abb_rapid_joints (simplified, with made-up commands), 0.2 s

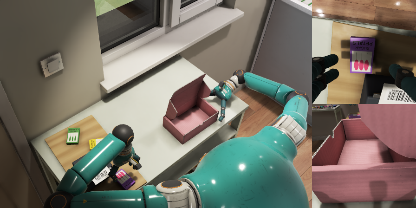R joints 44 68 -29 81 144 -79 -7, 461 -244 43, -11 95 -31, 99 11 0, 126, tips 0 -91 135, 12 90 136, -12 90 136. L joints 74 87 -43 139 94 -93 -6, 348 259 95, 1 3 -100, -21 98 3, 72, tips 0 45 146, 12 -44 146, -12 -44 146. Torso joints 409. Base. Camera -262 546 1242, 54 -38 -75, -55 -83 2
T_ROB_R: MoveAbsJ [44.3,68.3,-28.6,81.1,143.9,-78.9,-7.4], v10, fine, tool0;
T_ROB_R: g_MoveTo 126.1;
T_ROB_R: Set_thumb [0.0,-90.8,135.1];
T_ROB_R: Set_index [11.5,89.9,136.1];
T_ROB_R: Set_middle [-11.5,89.8,136.4];
T_ROB_L: MoveAbsJ [74.5,87.0,-43.0,139.2,94.1,-92.7,-6.4], v10, fine, tool0;
T_ROB_L: g_MoveTo 72.1;
T_ROB_L: Set_thumb [0.0,44.9,146.0];
T_ROB_L: Set_index [11.5,-44.2,146.3];
T_ROB_L: Set_middle [-11.5,-44.3,146.2];
Set_torso [409.4];
Set_base [0.0,0.0,0.0];

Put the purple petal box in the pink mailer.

T_ROB_R: MoveAbsJ [45.4,67.9,-28.7,79.3,143.8,-80.2,-7.5], v40, fine, tool0;
T_ROB_R: Set_thumb [0.0,-78.8,143.5];
T_ROB_R: Set_index [11.5,78.1,144.4];
T_ROB_R: Set_middle [-11.5,77.4,144.7];
T_ROB_L: MoveAbsJ [70.1,85.4,-45.7,139.3,86.6,-89.7,-6.3], v200, fine, tool0;
T_ROB_L: g_MoveTo 72.7;
T_ROB_L: Set_thumb [0.0,45.9,146.0];
T_ROB_L: Set_index [11.5,-44.6,146.3];
T_ROB_L: Set_middle [-11.5,-44.6,146.2];
